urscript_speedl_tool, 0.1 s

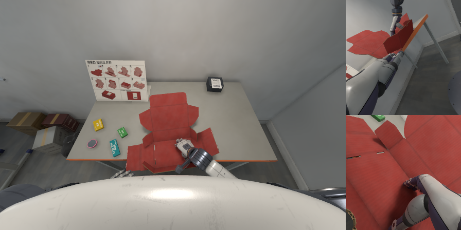R 52 700 205, -1 100 2, -51 -2 86, 96, tips 15 -12 123, 21 104 125, 4 105 126, -13 107 121, -28 104 103. L -278 748 24, 34 92 21, -74 40 -54, 29, tips 56 -104 75, 26 -143 97, 4 -153 102, -18 -145 97, -40 -123 85. Base. Head 0 56. Camera 1496, 0 83 56, 100 0 0

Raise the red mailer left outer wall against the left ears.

speedl(in_tool([0.000, 0.000, 0.000, 0.00, 0.00, 0.00]), a=5) # right
rq_move(0) # right
set_thumb([0.008, -0.013, -0.001]) # right
set_index([0.000, 0.000, 0.000]) # right
set_middle([0.000, 0.016, -0.007]) # right
set_ring([0.000, 0.000, 0.000]) # right
set_little([0.000, 0.000, 0.000]) # right
speedl(in_tool([0.071, 0.061, 0.108, 0.27, -0.22, -0.30]), a=5) # left
rq_move(177) # left
set_thumb([0.000, 0.000, 0.000]) # left
set_index([0.000, 0.000, 0.000]) # left
set_middle([0.000, 0.000, 0.000]) # left
set_ring([0.000, 0.000, 0.000]) # left
set_little([0.000, 0.000, 0.000]) # left
set_base([0.000, 0.000, 0.00])
set_head([0.00, 0.00])
